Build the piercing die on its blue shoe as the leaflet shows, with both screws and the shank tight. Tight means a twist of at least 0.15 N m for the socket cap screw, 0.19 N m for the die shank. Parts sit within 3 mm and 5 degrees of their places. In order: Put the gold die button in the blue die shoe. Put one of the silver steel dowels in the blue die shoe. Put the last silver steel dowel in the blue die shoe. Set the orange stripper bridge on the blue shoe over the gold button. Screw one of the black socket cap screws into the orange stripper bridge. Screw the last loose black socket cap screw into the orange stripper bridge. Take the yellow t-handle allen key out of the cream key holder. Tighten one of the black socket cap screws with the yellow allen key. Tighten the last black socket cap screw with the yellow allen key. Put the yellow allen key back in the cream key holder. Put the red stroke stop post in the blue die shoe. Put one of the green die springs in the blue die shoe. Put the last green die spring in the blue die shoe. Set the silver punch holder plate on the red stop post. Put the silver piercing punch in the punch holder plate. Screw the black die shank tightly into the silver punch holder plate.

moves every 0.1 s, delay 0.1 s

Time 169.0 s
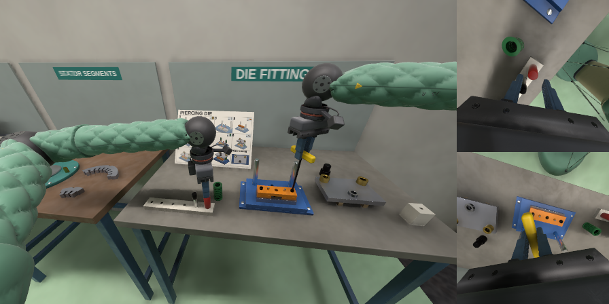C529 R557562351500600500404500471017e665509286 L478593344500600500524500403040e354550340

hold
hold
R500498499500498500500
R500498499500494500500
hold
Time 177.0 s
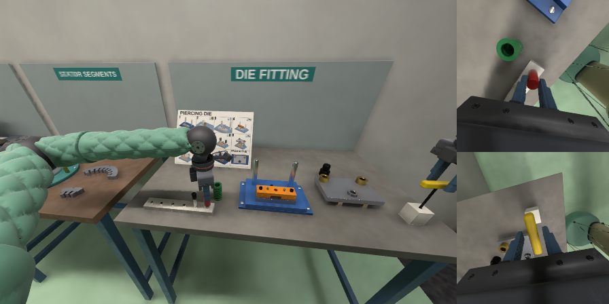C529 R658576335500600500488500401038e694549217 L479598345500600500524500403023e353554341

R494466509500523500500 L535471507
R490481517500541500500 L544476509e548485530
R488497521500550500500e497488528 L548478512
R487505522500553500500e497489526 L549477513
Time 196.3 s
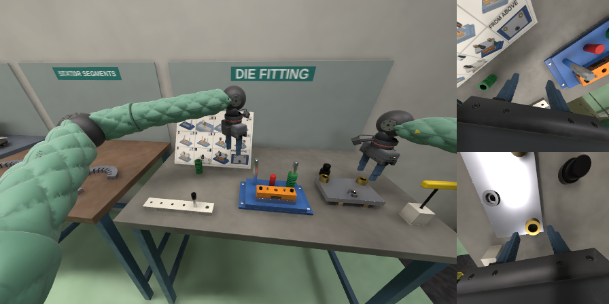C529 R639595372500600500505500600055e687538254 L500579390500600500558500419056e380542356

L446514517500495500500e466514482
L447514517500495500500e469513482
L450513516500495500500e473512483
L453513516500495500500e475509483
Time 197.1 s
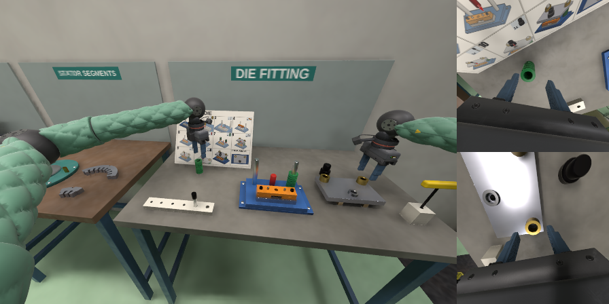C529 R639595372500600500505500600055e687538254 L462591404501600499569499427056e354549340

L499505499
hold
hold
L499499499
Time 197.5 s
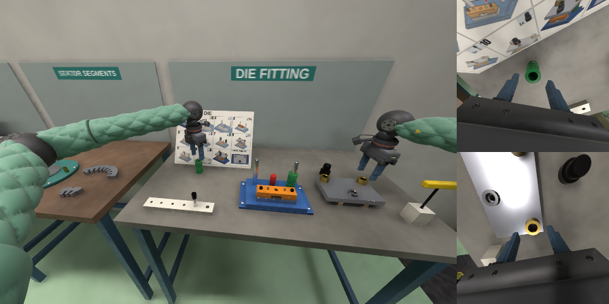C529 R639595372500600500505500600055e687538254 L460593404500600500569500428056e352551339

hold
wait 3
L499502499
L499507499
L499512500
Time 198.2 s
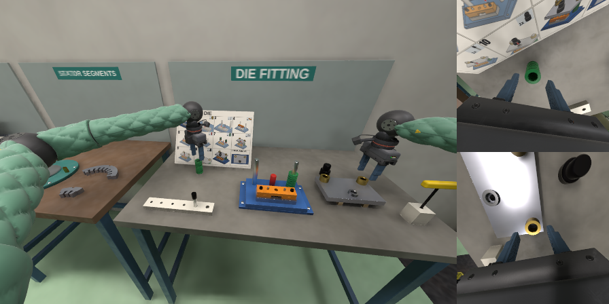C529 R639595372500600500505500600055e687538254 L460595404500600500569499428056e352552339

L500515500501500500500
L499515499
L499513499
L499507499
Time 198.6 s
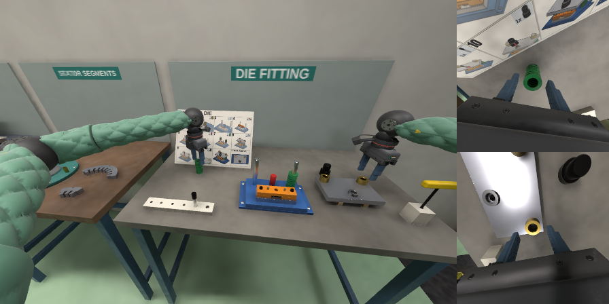C529 R639595372500600500505500600055e687538254 L460601404500600500569500427056e352554339

L499504499
hold
hold
L499499500500500500460
L499499500500500500460
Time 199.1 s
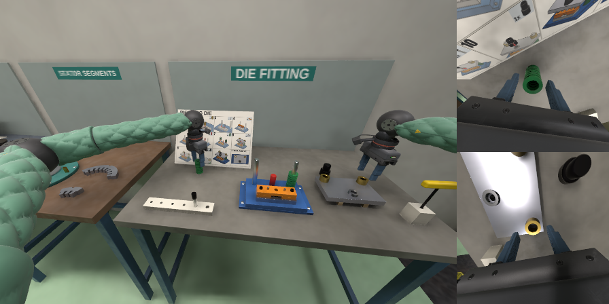C529 R639595372500600500505500600055e687538254 L461603404500600500569500428056e352555339

L499499499500500500460
L499499499500500500460
L499499499500500500465
hold
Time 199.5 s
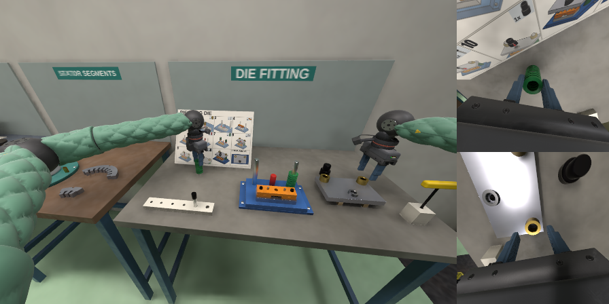C529 R639595372500600500505500600055e687538254 L461603405500600500569500427035e352555339

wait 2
L500492499
L502485497e505493504
L513476492
L526471486
L537468481
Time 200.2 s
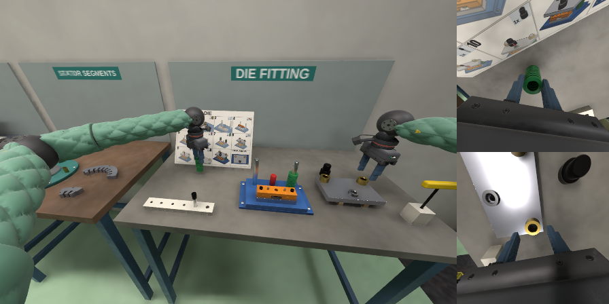C529 R639595372500600500505500600055e687538254 L465597402500600500569500428035e356551342

L541468479
L543468478e532486521
L543468477e535483521
L542468478e536484520
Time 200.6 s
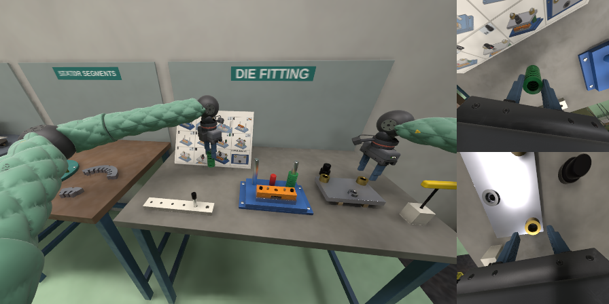C529 R639595372500600500505500600055e687538254 L482584394500600500569500428035e367544349

L542469478e537485519
L543468478e538483518
L543468477
L542468478
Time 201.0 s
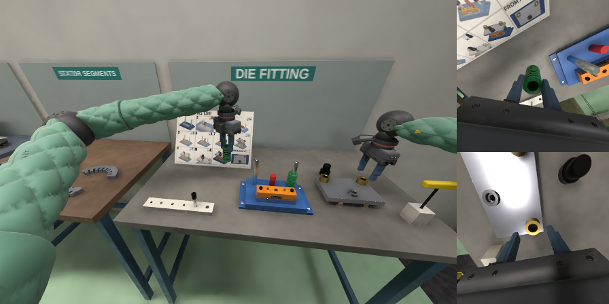C529 R639596372500600500505500600055e687538254 L501571385500600500569500428035e382536356

L541469478
L540469479e542482512
L537474480e540483510
L527489485e530493508
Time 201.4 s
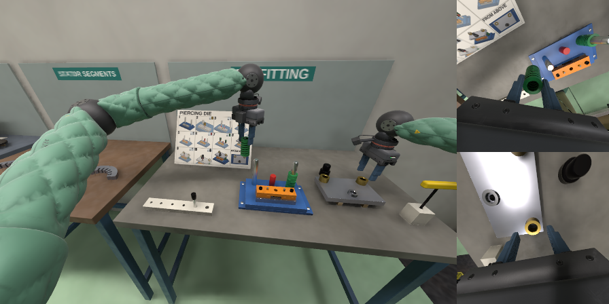C529 R639596372500600500505500600055e687538254 L519559376500600500569500427035e398528361

L516505491e518503506
L506512496
L500510498
L498504499
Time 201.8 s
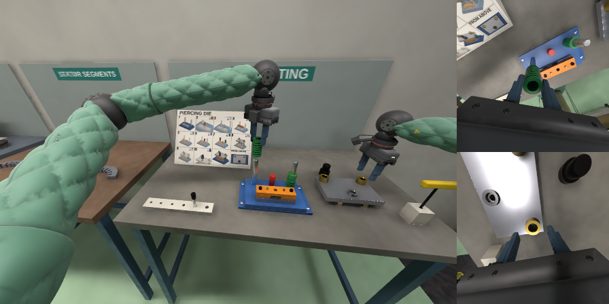C529 R638595372500600500505500600055e686538254 L525561373500600500569500427035e401529362

hold
hold
hold
hold
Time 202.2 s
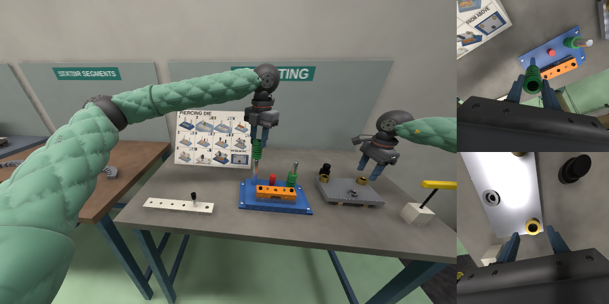C529 R639595372500600500505500600055e686538254 L525562373500600500569500427035e402529362

hold
hold
L498502499
L498506499
L499508499
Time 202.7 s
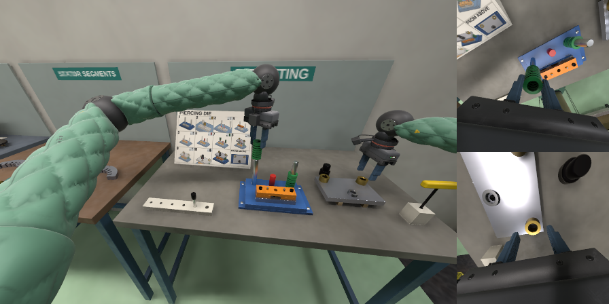C529 R638595372500600500505500600055e686538254 L525563373500600500569500428035e401530363

L499506499501500500500
hold
hold
hold
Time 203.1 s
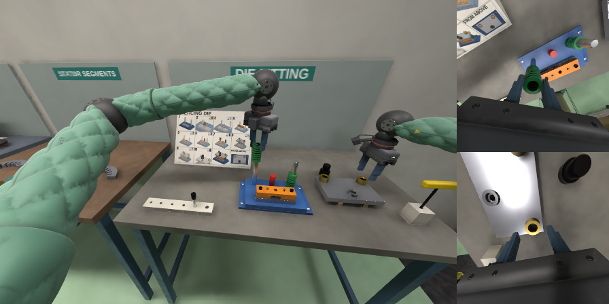C529 R638595372500600500505500600055e686538254 L525565373500600501569501428035e401531363

L499504499
L499512499
L499522499
L499529499e503519504
L499534499e500518503
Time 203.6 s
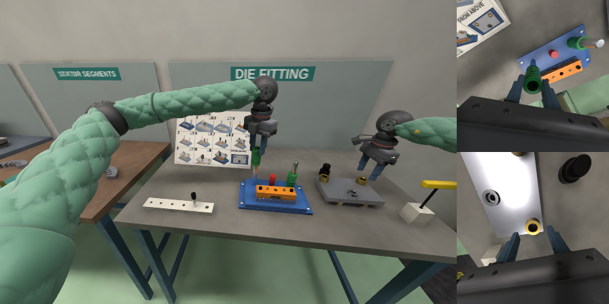C529 R638595372500600500505500600055e686538254 L525571373500600501569501427035e401535363

L499535499
L499532499
L499529499
L498523499
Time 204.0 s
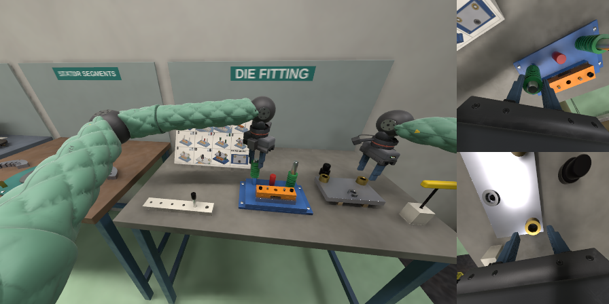C529 R639595372500600500505500600055e686538254 L525588373500600501569501427035e400544364

L498518499
L499511499
L499506499
hold
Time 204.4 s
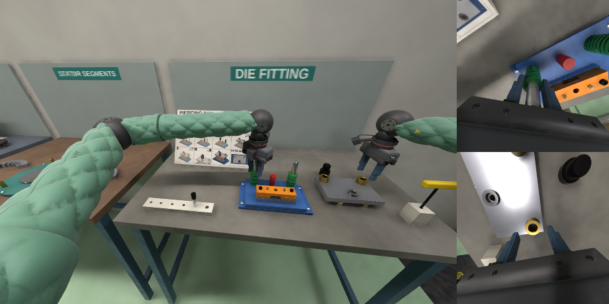C529 R639595372500600500505500600055e687538254 L525595373500600501569501428035e399547364

hold
L499499499
hold
L499499499500500500514
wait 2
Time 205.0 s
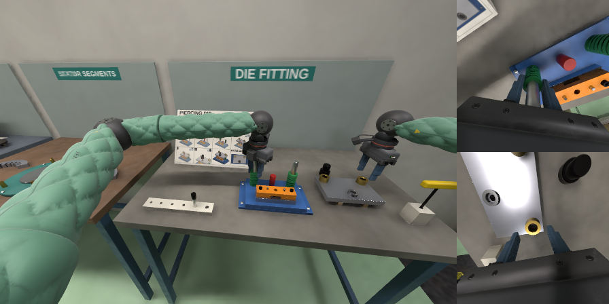C529 R639595372500600500505500600055e686538254 L525596373500600501569501428035e399547364

hold
L499499499
hold
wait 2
L499492499
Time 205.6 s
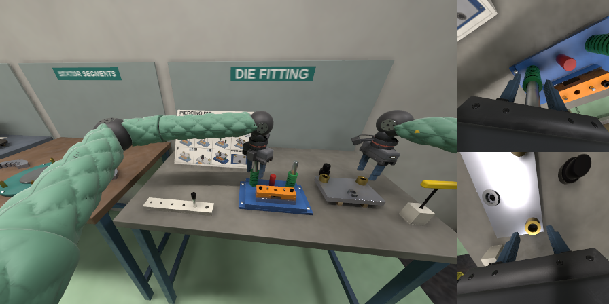C529 R639595372500600500505500600055e686538254 L525596373500600501569501428049e399548364

L499483499e505493501
L499469499e505484500
L500456500500499500500e507480500
L504450501500495500500e511477500
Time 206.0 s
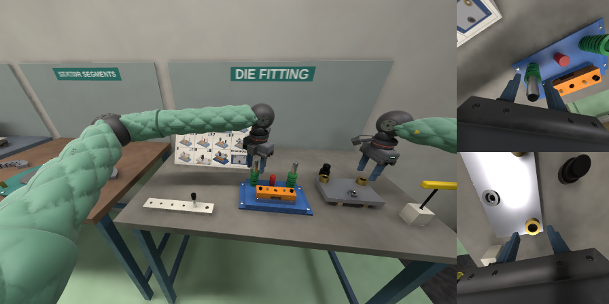C529 R639596372500600500505500600055e687537254 L525587373500600501569501428049e400543364

L513452504500489500507e520476502
L529474509500476500500e534484506
L544498515500464500500e549494510
L551512517500458500500e554500510
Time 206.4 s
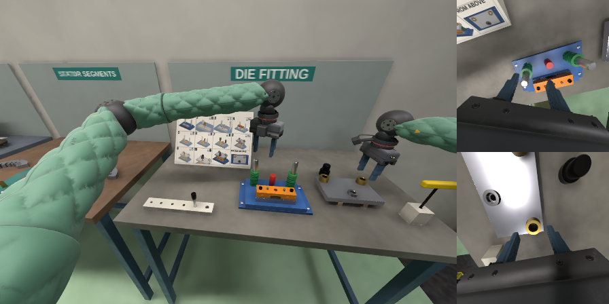C529 R639595372500600500505500600055e687538254 L534573377500600501585501447056e407533365

L552514516500456500500e556501508
L552514513500455499500e557503506
L553514508501455499500e558504504
L554515503501454499500e559506502
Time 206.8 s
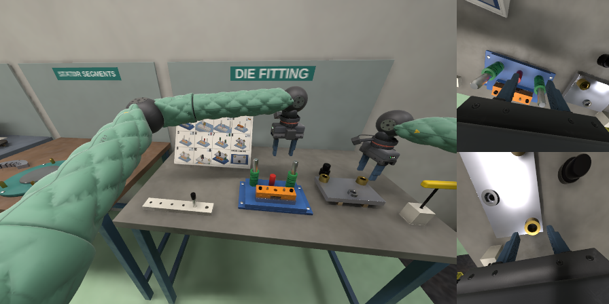C529 R638596372500600500505500600055e686538254 L556579383499600499600501509056e428532368

L555516498501453500500e560505499
L554516493501452500500e560507497
L553515488501452499500e558507495
L550515486501455499500e555505492
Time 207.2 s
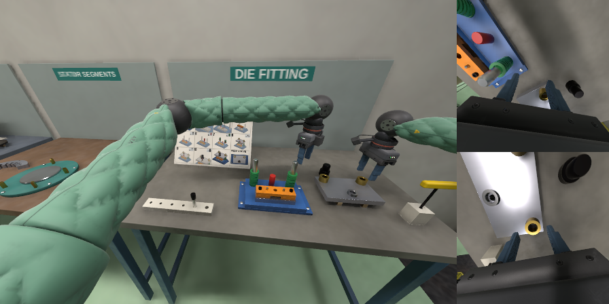C529 R638596372500600500505500600055e686538254 L579586382499600499572501570056e451533367

L547514485501458499500e553507491
L539512487501465499500e545508491
L528511489500474499500e536510493
L515510494500485499500e523509495
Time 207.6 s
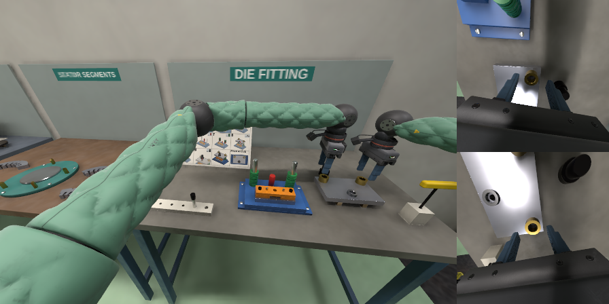C529 R638596372500600500505500600055e685537254 L597592377500600500523500597056e470533364

L504508498e513509498
L499505499501499500500e508509499
hold
L499498499500500500500
